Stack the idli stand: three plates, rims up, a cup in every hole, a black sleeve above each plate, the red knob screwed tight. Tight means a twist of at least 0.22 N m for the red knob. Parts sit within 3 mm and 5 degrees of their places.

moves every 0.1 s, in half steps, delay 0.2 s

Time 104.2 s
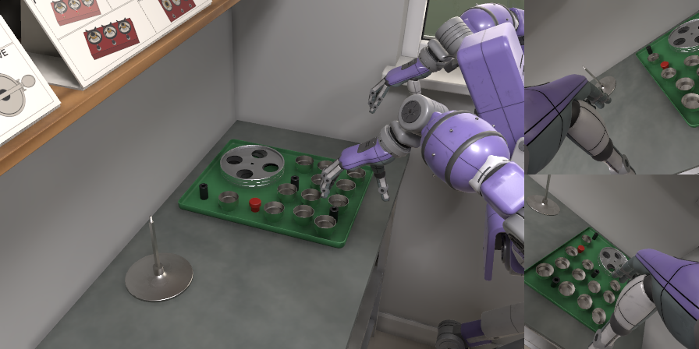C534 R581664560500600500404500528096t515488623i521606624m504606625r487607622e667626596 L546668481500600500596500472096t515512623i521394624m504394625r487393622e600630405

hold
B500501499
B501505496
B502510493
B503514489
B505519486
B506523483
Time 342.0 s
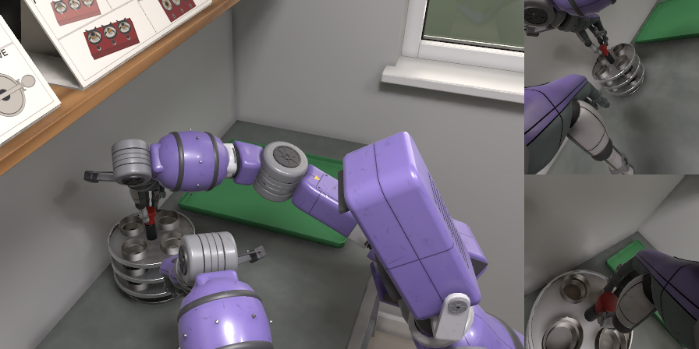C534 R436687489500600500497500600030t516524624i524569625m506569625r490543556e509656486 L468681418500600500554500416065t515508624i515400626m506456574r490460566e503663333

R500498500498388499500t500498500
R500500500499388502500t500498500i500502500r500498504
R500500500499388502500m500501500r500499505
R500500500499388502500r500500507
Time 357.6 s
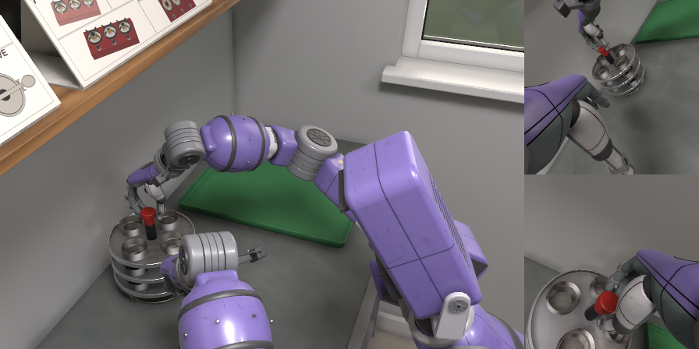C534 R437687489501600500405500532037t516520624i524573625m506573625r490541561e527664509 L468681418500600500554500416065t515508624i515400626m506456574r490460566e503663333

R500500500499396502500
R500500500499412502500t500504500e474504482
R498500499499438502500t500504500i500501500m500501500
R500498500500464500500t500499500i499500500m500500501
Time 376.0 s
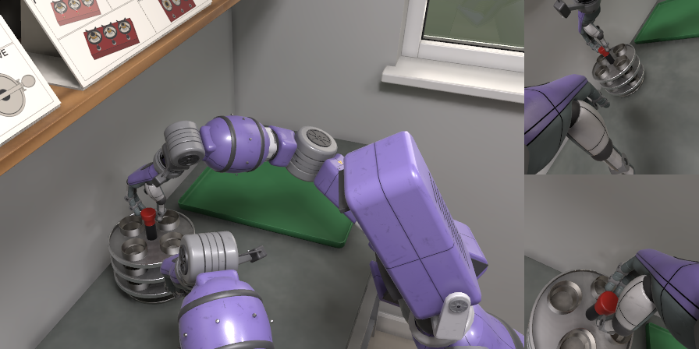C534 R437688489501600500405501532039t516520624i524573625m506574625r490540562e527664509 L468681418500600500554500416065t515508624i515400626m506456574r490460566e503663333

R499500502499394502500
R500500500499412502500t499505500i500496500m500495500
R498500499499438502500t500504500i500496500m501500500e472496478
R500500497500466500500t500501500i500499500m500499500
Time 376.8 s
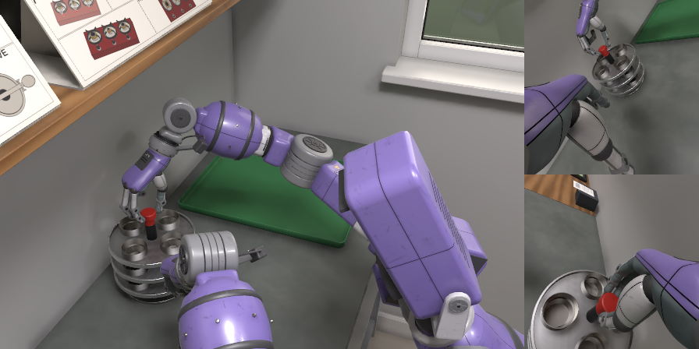C534 R437687489500600499421500439028t515526624i524569625m506569625r490540565e522667506 L468681418500600500554500416065t515508624i515400626m506456574r490460566e503663333

Rt500512497r500500497
R500500500500504500500
R500500500500516500500r500501497
R499500502500536500500
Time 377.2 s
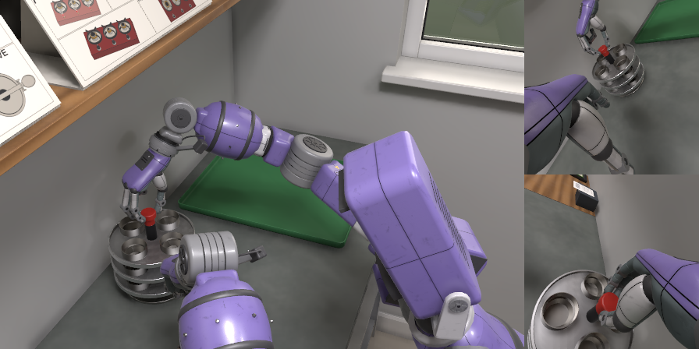C534 R437687489500600499420499440026t515527624i523567625m506569625r490540561e522667507 L468681418500600500554500416065t515508624i515400626m506456574r490460566e503663333

R500500503501568498500
R502500501501592498500t501513497i500495499r500501497
R500500503500604500500e518480506
R500500503500606500500
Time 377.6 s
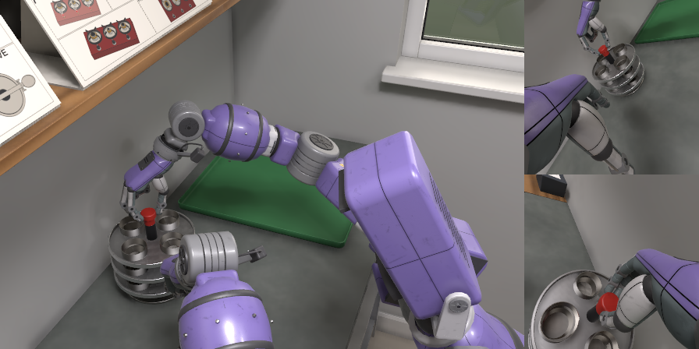C534 R436687488501600500402501481026t514527624i524567625m506569625r490541558e527666510 L468681418500600500554500416065t515508624i515400626m506456574r490460566e503663333

R500500503502604501500t502512497r500501499
R500500503502606501500
R500500503500606500500e454468446
R500500503500606500500
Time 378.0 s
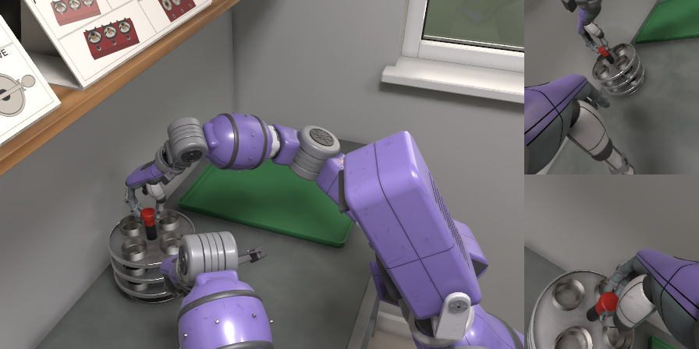C534 R436687489500600500417500556026t515527624i525567625m507568625r490543556e523661506 L468681418500600500554500416065t515508624i515400626m506456574r490460566e503663333

R502500501500606500500
R502500501500600500500t501509498i499496499m500495499
R502500501501572498500t501503500i500499500m500499500e459488430
R503500500501544498500t501500500i500501500m500501500
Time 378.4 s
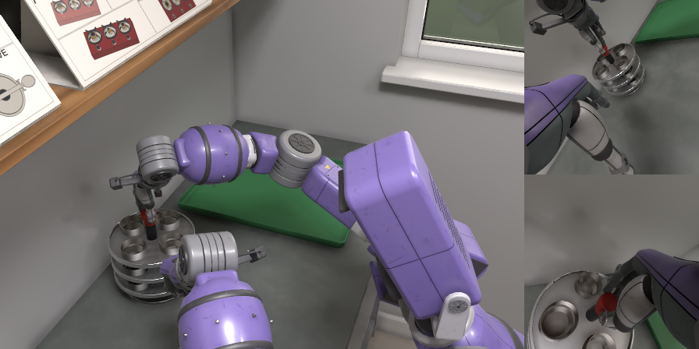C534 R436687489499600500478500598026t513526624i525567625m507567625r490543556e511657490 L468681418500600500554500416065t515508624i515400626m506456574r490460566e503663333

R502500501500506500500t503499500i500502500m500503500
R498502499500470500500t502499500i500502500m500504500
R499502502500430500500t502498500i500503500m500504500
R500500500500402500500t501496500i500504500m500504500
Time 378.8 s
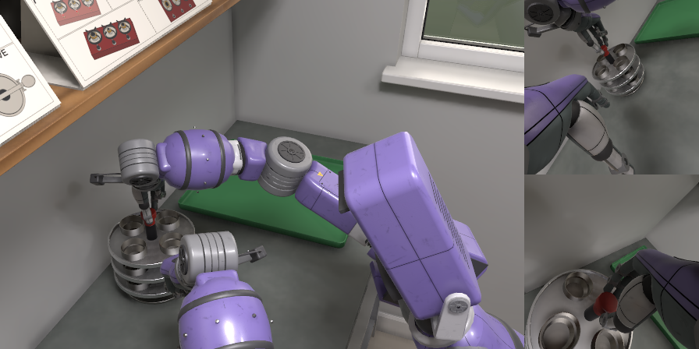C534 R437687489500600500487500599030t514524624i525569625m507570625r490543556e510656487 L468681418500600500554500416065t515508624i515400626m506456574r490460566e503663333

R502500501500390500500i500503500
R500498500499388502500r500499502e563524575
R500500500497386500500i499501500r500499505
R501498498497386500500r500497506
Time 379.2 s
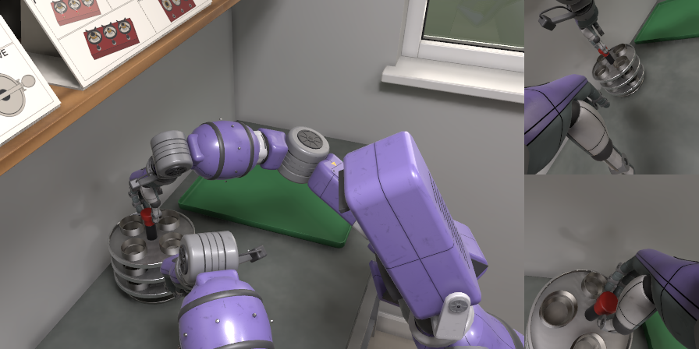C534 R436688489500600500423500564037t515521624i525573625m507573625r490543556e522660504 L468681418500600500554501416065t515508624i515400626m506456574r490460566e503663333

R500500500500388500500r500498506
R499500502499388502500r500499505e509520512
R499500502499388502500r500500504
R499498502499396502500
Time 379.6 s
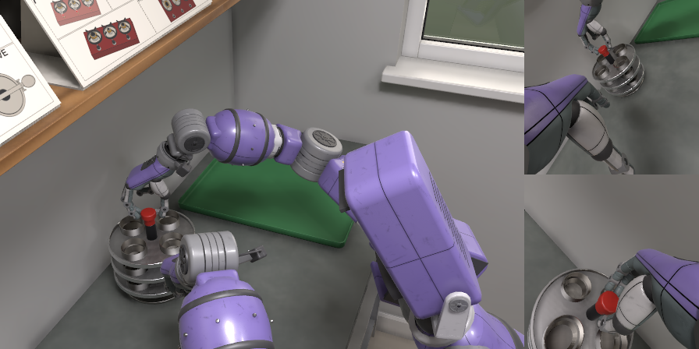C534 R437688489501600500401501485038t515520624i524573625m507573625r490540564e527666510 L468681418500600500554500416065t515508624i515400626m506456574r490460566e503663333

R498502499499420502500
R500506497499450502500
R501504498500476500500
hold
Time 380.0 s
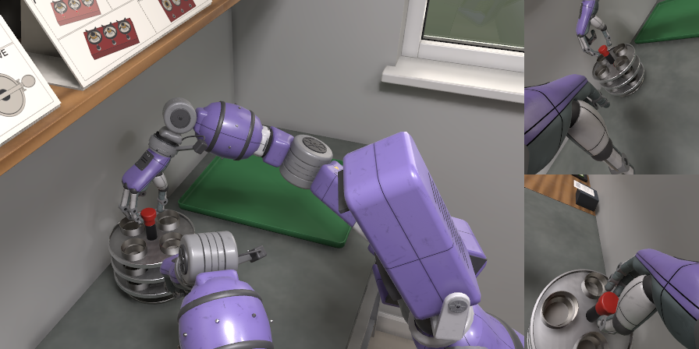C534 R436688489500600499426499433038t515520624i524573625m507573625r490540566e520667505 L468681418500600500554500416065t515508624i515400626m506456574r490460566e503663333

hold
hold
R500500500500502500500t500506500i500495500m500494500
R500500500500504500500t500512500i500489500m500489500
R499500502500514500500t500508500i500492500m500492500
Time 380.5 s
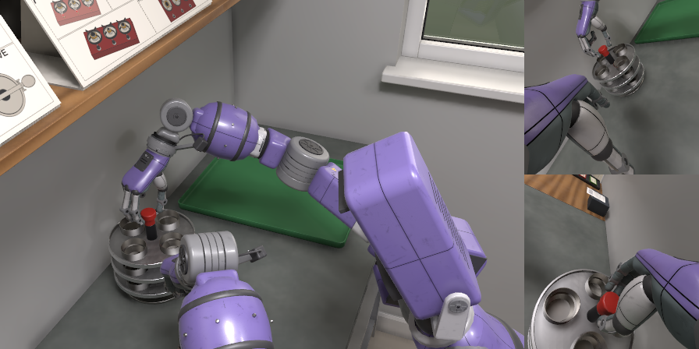C534 R437688489500600499427500431036t515521624i524572625m507572625r490540566e520667505 L468681418500600500554500416065t515508624i515400626m506456574r490460566e503663333

R499500502500528500500t501506499i499499500m499498499r500500499
R502502501500538500500t502518494i498496498m499493496r500500497
R502504501500540500500t504529489i498490496m499488494
R499504502500540500500i498488496m499486494r500500497
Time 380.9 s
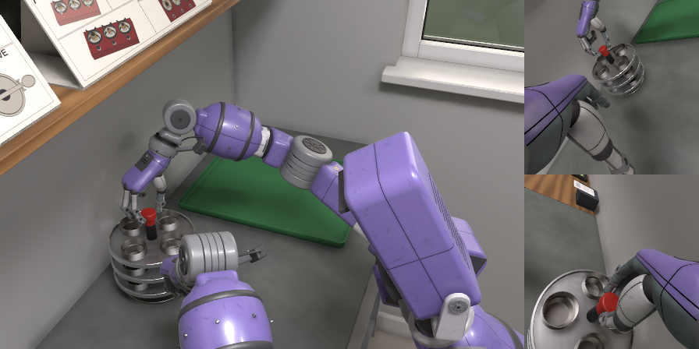C534 R437688489500600500416500445027t513527624i524568625m506569625r490540565e523668508 L468681418500600500554500416065t515508624i515400626m506456574r490460566e503663333

R499504502500540500500t506529490i498485496m499483494r500500497
R499506502500542500500
R498506503500542500500t507528489r500501497
R499506504501542498500t508529489r500501497
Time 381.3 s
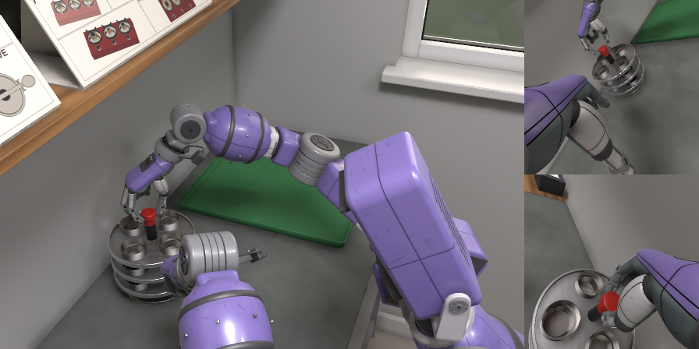C534 R437688488500600500404499472025t512528624i524566625m506569625r490540561e527668511 L468681418500600500554500416065t515508624i515400626m506456574r490460566e503663333

R499506504501540498500
R499506504500540500500t509529489r500501497
R499508504500542500500
R499508504500536497500
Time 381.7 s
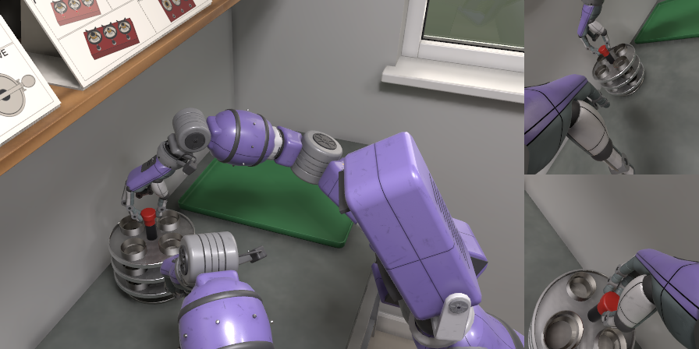C534 R436688488499600500400499500025t512528624i524566625m506569625r490541558e527667511 L468681418500600500554500416065t515508624i515400626m506456574r490460566e503663333

R499506504500524497500r500501499
R501506506501518498500
R501508506501516498500
R501508506501514498500
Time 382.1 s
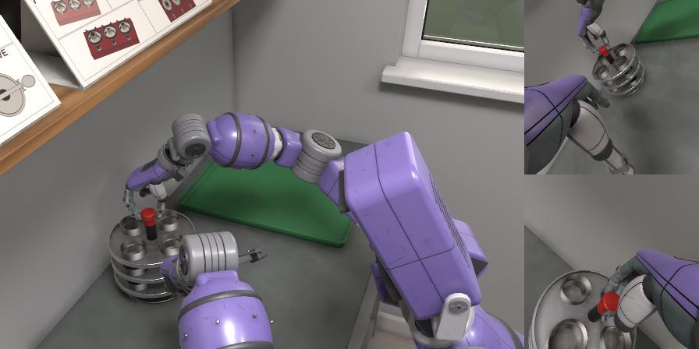C534 R436688488499600499402499519025t512528624i524566625m506569625r490543556e527666510 L468681418500600500554500416065t515508624i515400626m506456574r490460566e503663333

R501506506501514498500t511529489
R501506506500516497500
R502508504500516497500
R500508503501516498500
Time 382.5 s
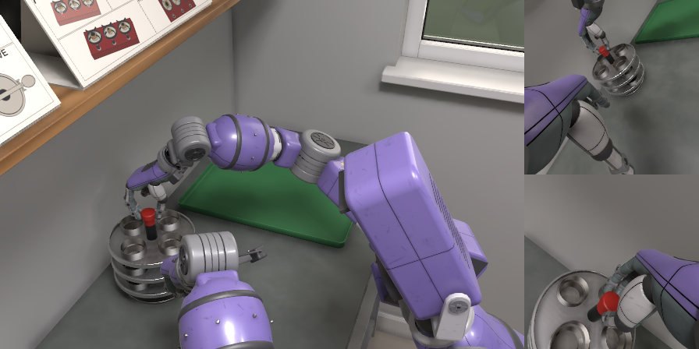C534 R436688488499600500404499529024t512528624i525566625m506569625r490543556e526666509 L468681418500600500554500416065t515508624i515400626m506456574r490460566e503663333

R500508503501516498500
R502506504500516497500
R501506506500514497500t512529489i496485495
R502508504501516498500
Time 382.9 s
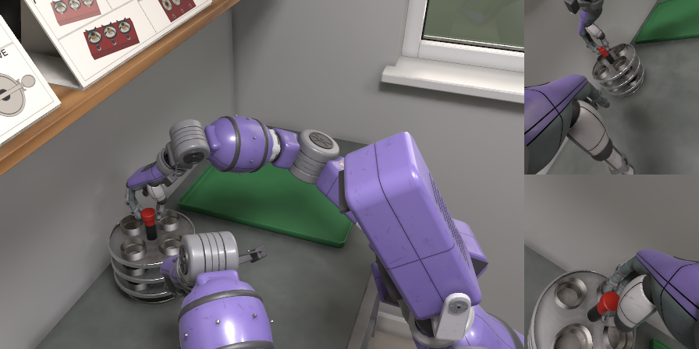C534 R436688488499600500408499538024t511528624i525567625m506569625r490543556e525665509 L468681418500600500554500416065t515508624i515400626m506456574r490460566e503663333

R502508504501516498500
R502506504500516497500
R502506504500516497500t513529489
R502506504500516497500
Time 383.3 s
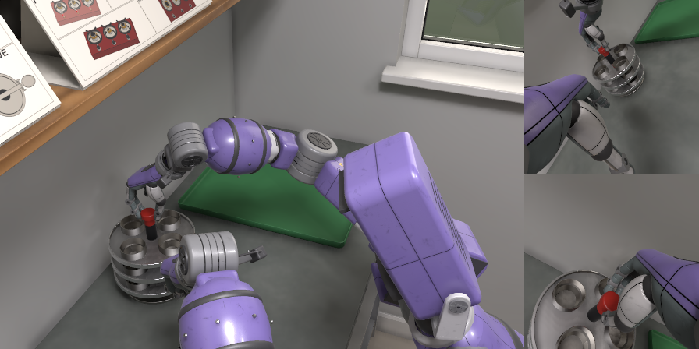C534 R436688488499600500412499547025t512528624i524567625m506569625r490543556e524665507 L468681418500600500554500416065t515508624i515400626m506456574r490460566e503663333

R500500500500498500500
hold
hold
hold
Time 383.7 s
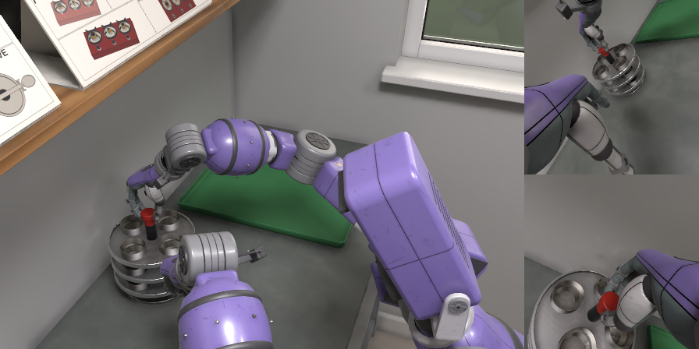C534 R436688488498600500412499548025t514528624i524567625m505568625r490543556e524665507 L468681418500600500554500416065t515508624i515400626m506456574r490460566e503663333

hold
R500500500500486500500
R500500500500470500500t509523493i498488497m500488496
R500500500500464500500t503508498i499496499m500496499
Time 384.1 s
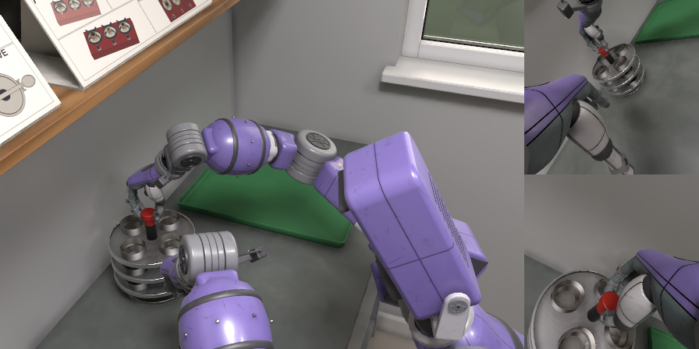C534 R436688488499600500410499544025t514528624i524567625m505568625r490543556e524665508 L468681418500600500554500416065t515508624i515400626m506456574r490460566e503663333

R500502500500462500500t498500500i501500500m500501500
R500502497500448500500t497499500i500501500m500502500
R500502497500432500500t497498500i500501500m500503500
R500502503500424500500t498498500i500502500m500502500e503510505
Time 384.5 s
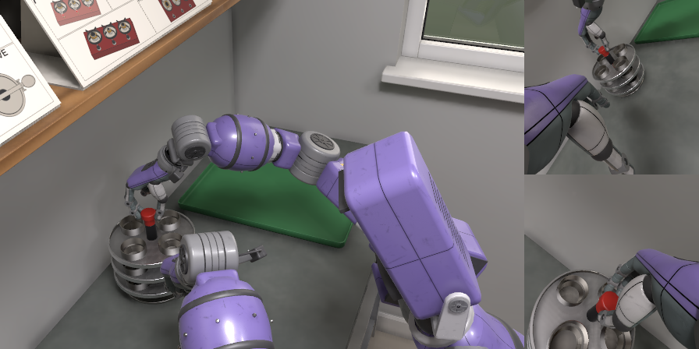C534 R436688488499600500401499514028t516526624i524569625m505570625r490543556e526668510 L468681418500600500554500416065t515508624i515400626m506456574r490460566e503663333

R500500503500424500500t499493500i500506500m501505500r500499502
R499500502500424500500i500504500r500499505
R498500499500426500500t500496500m501502500r500499505
R500500500500440500500t501499500r500499506
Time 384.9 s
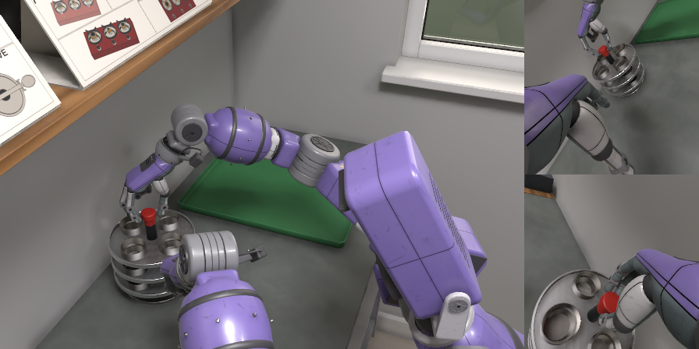C534 R436688488500600499409499459039t514520624i524573625m505574625r490542558e524670510 L468681418500600500554500416065t515508624i515400626m506456574r490460566e503663333

R500500503500456500500r500499505
R502500504500476500500r500499504
R502500501t500501500r500499503
hold
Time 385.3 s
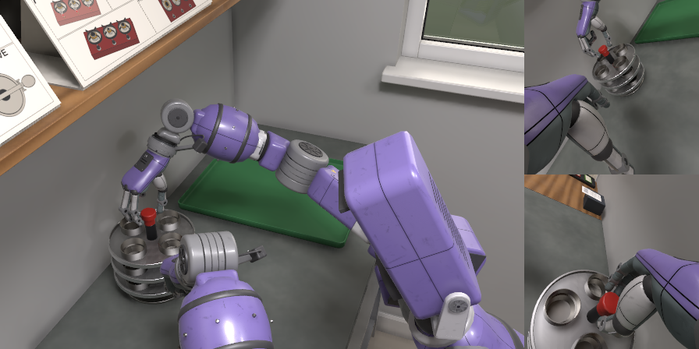C534 R436688489500600498427499431040t515519624i524573625m506574625r490541564e519669505 L468681418500600500554500416065t515508624i515400626m506456574r490460566e503663333

hold
Rt500503500i500497500m500497500
R500500500500502500500t500508500i500491500m500491500
R500500500500506500500t500506500i500494500m500494500
R500500500500520500500t501509498i499496499m500496499r500501499
R500500500500534500500t502518495i499493498m500492497r500500497
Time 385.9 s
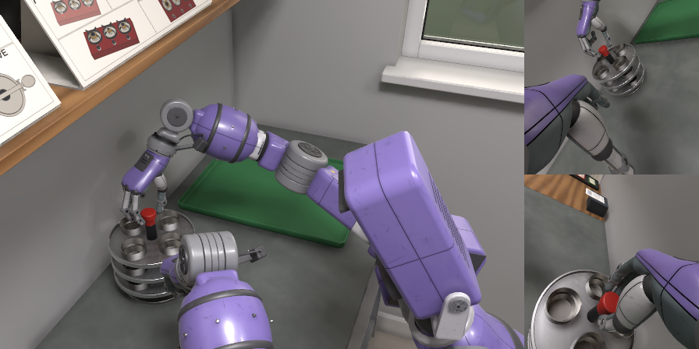C534 R437688489500600498427499432030t515524625i524568626m506570626r490540566e519670505 L468681418500600500554500416065t515508624i515400626m506456574r490460566e503663333

R502502501500542500500t504529490i498488496m500487494
R500502500500544500500t505529490i498487496m500486494r500500497
R499504502500542500500t506529490i498485496m499484494r500500497
R499506502500544500500t508529490i498486496m499483494
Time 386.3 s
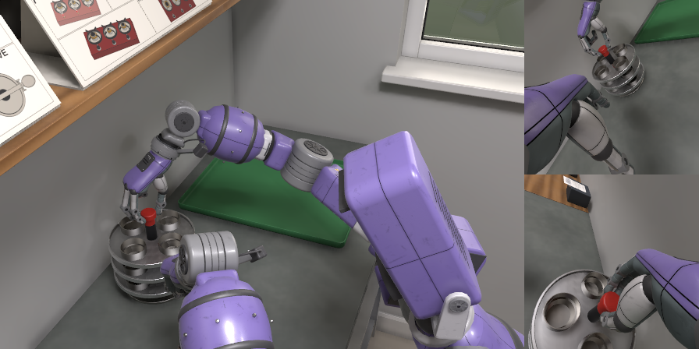C534 R437689488500600499412499452025t512528624i524566625m507569625r490540563e524671509 L468681418500600500554500416065t515508624i515400626m506456574r490460566e503663333

R498508503500544500500t510529489r500500497
R499508504500542500500i497488496r500501497
R499508504501532498500t514530489
R499502502500500500500t516529489m498482493r500501497
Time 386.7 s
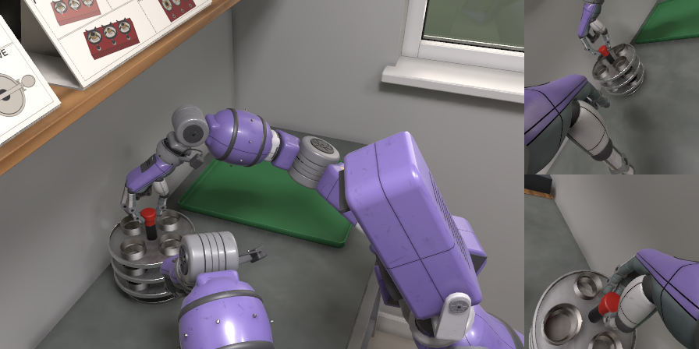C534 R437689488499600498402499481024t508528623i525564625m507569625r490540560e527671511 L468681418500600500554501416065t515508624i515400626m506456574r490460566e503663333

hold
Rt518530489r500501498
hold
Rt519530489i497488496r500502499
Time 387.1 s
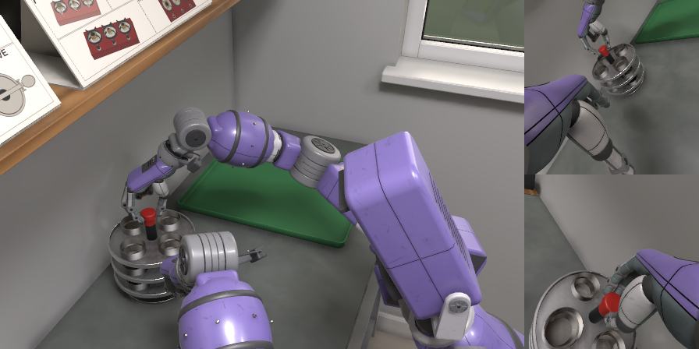C534 R437689488498600498401498483024t507528623i525564625m507570625r490542556e527671511 L468681418500600500554500416065t515508624i515400626m506456574r490460566e503663333

hold
R499502502500492500500t520531488
R499502502500478500500t517530489m498483493
R499502502500472500500t509515496i498494498m499492497
R498502499500472500500t498500500i500499500m501500500
